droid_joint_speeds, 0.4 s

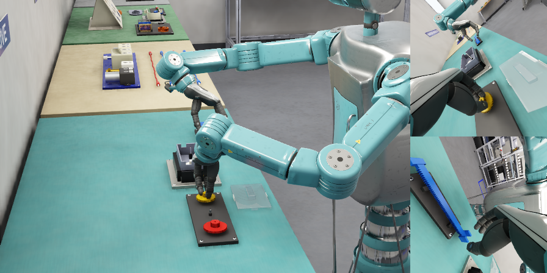R joints 85 36 -72 66 117 -113 -152, 490 -211 67, 0 47 -88, -100 0 0, 34, tips 15 22 125, 21 71 126, 4 72 125. L joints 66 38 -48 85 90 -77 -46, 547 172 38, 0 -4 -100, -19 98 -4, 7, tips 15 -34 124, 21 -56 126, 4 -56 126. Torso joints 258. Base. Camera 740 1701 738, -12 -93 -34, -99 13 -1

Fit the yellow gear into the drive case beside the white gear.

[0.00, 0.00, 0.00, 0.00, 0.00, 0.00, 0.00, 0.64, 0.000, 0.000, 0.000, 0.000, 0.000, 0.000, 0.000, 0.000, 0.000, 0.00, 0.00, 0.00, 0.00, 0.00, 0.00, 0.00, 1.00, 0.002, -0.014, -0.004, -0.002, 0.005, -0.003, 0.000, -0.004, -0.002, 0.000, 0.000, 0.000, 0.000]
